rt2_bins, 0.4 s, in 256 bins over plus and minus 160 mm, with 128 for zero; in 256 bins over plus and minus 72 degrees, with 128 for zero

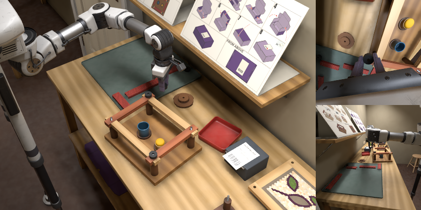R 667 -305 983, 0 1 -100, -83 -56 0, 28. Base. Camera 49 -1279 2018, 37 61 -70, 83 -55 -4

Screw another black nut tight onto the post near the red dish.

0 126 52 143 128 128 147 219 128 128 128
